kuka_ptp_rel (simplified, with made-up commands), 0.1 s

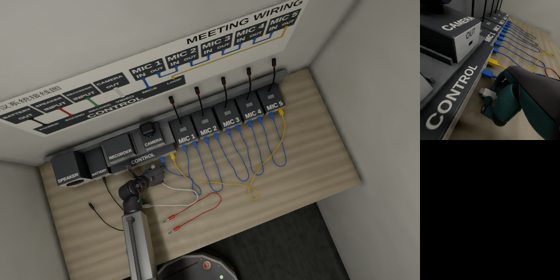R joints 7 73 217 -34 -60 110, 779 -177 13, 33 10 -94, -10 -98 -14, 0, tips 19 34 104, 19 60 103, 7 32 74, -8 29 69, -16 29 62. Torso joints 699. Base. Camera 560 -367 1404, 17 -7 -98, -42 -91 0

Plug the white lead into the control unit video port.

PTP_REL {A1 -0.07, A2 0.08, A3 2.7, A4 -0.01, A5 -0.40, A6 0.01}
